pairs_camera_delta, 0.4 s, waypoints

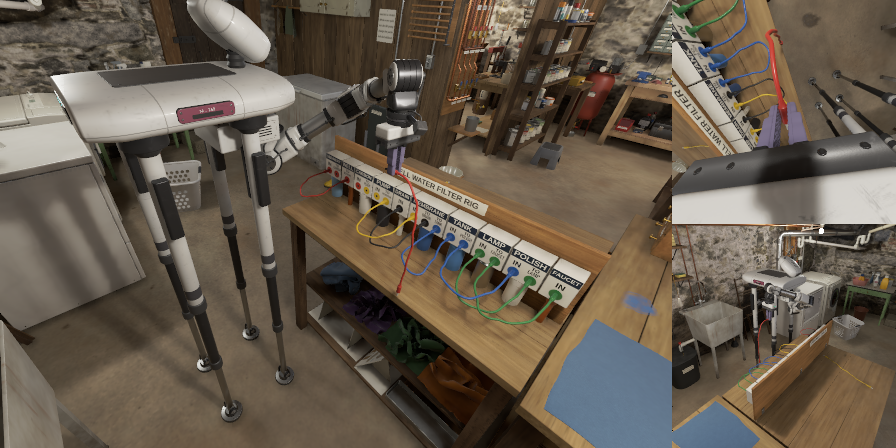R 153 -144 819, 0 82 57, -82 32 -47, 11. Base. Camera 1625, 4 -81 -59

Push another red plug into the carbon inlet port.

position x=+22 y=-79 z=-70 rotation rx=-17.2 ry=+12.7 rz=-13.0 grip=-11 | base forward=+0 left=+0 turn_left=+0.0
